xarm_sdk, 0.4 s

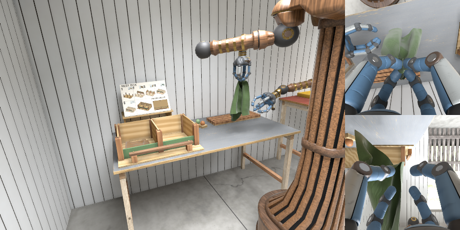R 469 59 228, 1 91 -42, -70 31 64, 49, tips 0 -34 179, 35 0 179, 0 35 179, -34 0 179. L 509 186 468, 0 0 -100, -55 83 0, 8, tips 0 14 173, 12 0 172, -1 -14 173, -13 1 173. Base. Camera -776 1164 683, 91 -28 -30, -31 -95 -7
right.set_servo_cartesian([469.5, 59.2, 228.5, 123.3, 39.8, -158.1])
right.set_gripper_position(215)
right.move_thumb(0.0, -34.5, 178.8)
right.move_index(34.7, -0.3, 178.7)
right.move_middle(-0.2, 34.6, 178.8)
right.move_ring(-34.4, 0.1, 179.0)
left.set_servo_cartesian([508.8, 186.2, 468.3, -179.9, -0.3, -146.4])
left.set_gripper_position(36)
left.move_thumb(0.0, 14.3, 173.4)
left.move_index(12.0, 0.1, 172.1)
left.move_middle(-1.1, -13.5, 172.9)
left.move_ring(-12.8, 1.1, 172.7)
base.move(0.0, 0.0, 0.0)

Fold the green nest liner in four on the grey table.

right.set_servo_cartesian([467.0, 77.8, 227.0, 123.3, 39.8, -158.2])
right.set_gripper_position(213)
right.move_index(34.8, -0.3, 178.6)
right.move_middle(-0.2, 34.7, 178.7)
right.move_ring(-34.5, 0.1, 179.0)
left.set_servo_cartesian([508.7, 186.5, 468.4, -179.9, -0.3, -146.4])
left.set_gripper_position(0)
left.move_thumb(0.0, -4.7, 160.4)
left.move_index(-15.7, 0.4, 151.0)
left.move_middle(0.0, 15.6, 150.5)
left.move_ring(16.0, -0.5, 150.4)
